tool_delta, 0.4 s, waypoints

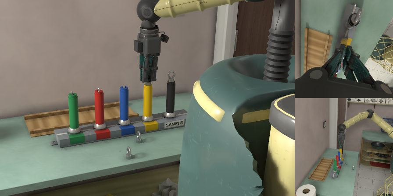R 12 508 1434, 0 100 0, 40 0 -91, 5. Base. Camera 709, 1 38 92, 100 -2 0

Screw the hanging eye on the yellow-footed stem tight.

R501500500500500501537 B500500500
